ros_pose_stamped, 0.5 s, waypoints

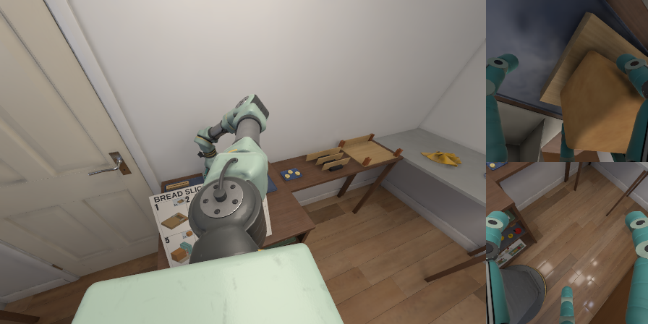R 433 -61 410, 48 56 -67, 54 -80 -28, 142, tips 0 -82 147, 71 41 147, -71 41 147. L 20 720 92, 17 3 -98, 25 97 7, 127, tips 0 72 147, 62 -35 147, -62 -35 146. Base. Head 80 40. Camera 39 86 709, 13 75 -65, 98 -17 0
right_pose: {position: {x: 0.4333, y: -0.0607, z: 0.4096}, orientation: {x: -0.888, y: -0.213, z: -0.329, w: 0.239}}
right_gripper: {position: 0.1421}
right_thumb: {thumb_x: 0.0000, thumb_y: -0.0818, thumb_z: 0.1467}
right_index: {index_x: 0.0707, index_y: 0.0408, index_z: 0.1467}
right_middle: {middle_x: -0.0707, middle_y: 0.0408, middle_z: 0.1467}
left_pose: {position: {x: 0.0195, y: 0.7202, z: 0.0919}, orientation: {x: 0.126, y: 0.988, z: 0.027, w: 0.083}}
left_gripper: {position: 0.1268}
left_thumb: {thumb_x: 0.0000, thumb_y: 0.0718, thumb_z: 0.1467}
left_index: {index_x: 0.0617, index_y: -0.0353, index_z: 0.1472}
left_middle: {middle_x: -0.0620, middle_y: -0.0352, middle_z: 0.1463}
base: {forward: 0.0000, left: 0.0000, turn_left: 0.000}
head: {pan: 1.395, tilt: 0.701}

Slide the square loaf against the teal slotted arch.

right_pose: {position: {x: 0.4337, y: -0.0607, z: 0.4095}, orientation: {x: -0.888, y: -0.213, z: -0.330, w: 0.239}}
left_pose: {position: {x: -0.0040, y: 0.7149, z: 0.0885}, orientation: {x: 0.127, y: 0.989, z: 0.031, w: 0.072}}
left_gripper: {position: 0.1250}
left_thumb: {thumb_x: 0.0000, thumb_y: 0.0697, thumb_z: 0.1467}
left_index: {index_x: 0.0608, index_y: -0.0349, index_z: 0.1467}
left_middle: {middle_x: -0.0595, middle_y: -0.0343, middle_z: 0.1463}
